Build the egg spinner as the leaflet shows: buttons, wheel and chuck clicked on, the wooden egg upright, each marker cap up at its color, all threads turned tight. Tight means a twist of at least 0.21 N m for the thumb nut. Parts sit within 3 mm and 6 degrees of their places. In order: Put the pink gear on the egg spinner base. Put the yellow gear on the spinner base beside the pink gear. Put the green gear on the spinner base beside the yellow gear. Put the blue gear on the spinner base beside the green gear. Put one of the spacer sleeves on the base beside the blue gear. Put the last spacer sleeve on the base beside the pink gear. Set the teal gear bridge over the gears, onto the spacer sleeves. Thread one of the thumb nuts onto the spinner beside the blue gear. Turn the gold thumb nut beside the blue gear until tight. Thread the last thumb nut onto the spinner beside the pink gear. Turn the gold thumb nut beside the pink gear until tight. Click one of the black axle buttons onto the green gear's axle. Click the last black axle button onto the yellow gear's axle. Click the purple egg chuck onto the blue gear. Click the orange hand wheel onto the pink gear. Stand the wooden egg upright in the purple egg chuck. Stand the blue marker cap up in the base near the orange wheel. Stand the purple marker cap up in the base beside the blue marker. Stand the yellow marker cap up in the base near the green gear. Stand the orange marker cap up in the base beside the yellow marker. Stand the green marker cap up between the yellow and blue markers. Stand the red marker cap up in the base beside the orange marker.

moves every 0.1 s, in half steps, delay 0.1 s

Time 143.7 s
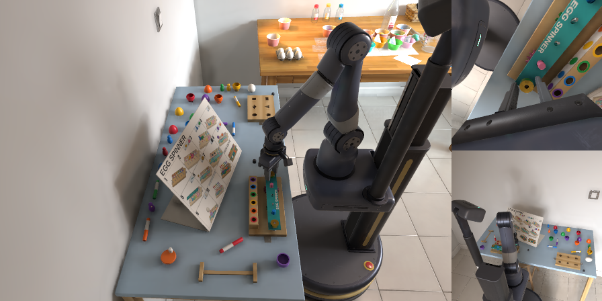C544 R533727446500600500441500419037e583601459

R501498502500388500482
R498500501500432500500
R500500500
hold
R501500502498500501500
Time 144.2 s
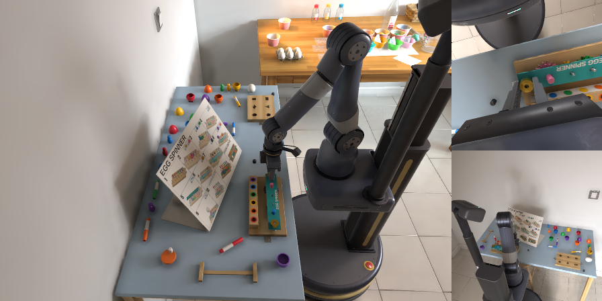C544 R533727446500600500501500400026e583601459

R501500502500500500492
R501500502500500500500
hold
hold
R501500502500550500500
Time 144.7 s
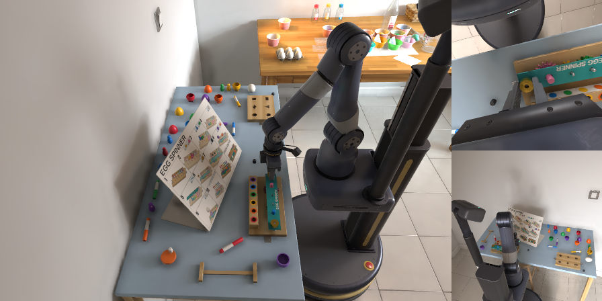C544 R533727446500600500501500400026e583601459

R501500502500600500500
R501500502500616500500
R501500502500618500500
R501500502500618500500
R500500500502620499500
